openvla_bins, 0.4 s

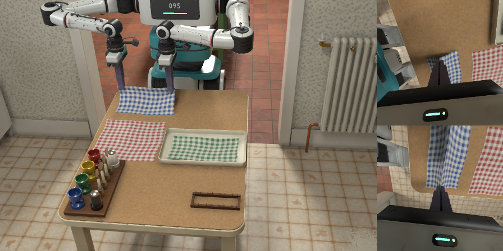R -286 -172 1882, 5 83 56, -17 56 -81, 2. L -76 -159 1849, 5 81 58, -17 58 -80, 2. Base. Camera 1017, -5 -82 -58

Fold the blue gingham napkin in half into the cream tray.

130 100 98 120 127 130 6 129 101 99 120 126 128 0 128 128 128
